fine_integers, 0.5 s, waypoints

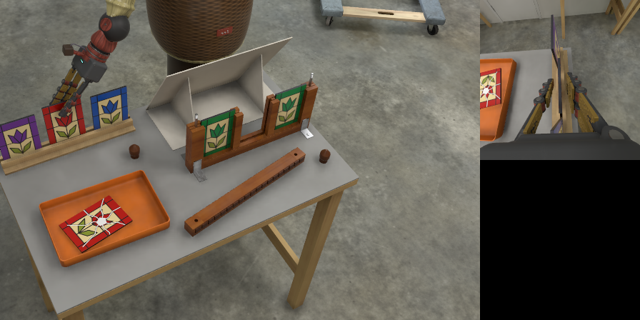R 393 -627 152, 6 -63 -77, -100 -4 -4, 29. Base. Camera 1642 -870 1354, -54 38 -75, 48 87 9
39327,-62689,15213,18642,-18197,7135,2851,0,0,0

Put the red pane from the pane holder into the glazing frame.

39320,-62667,15173,18641,-18201,7150,0,2,8,0
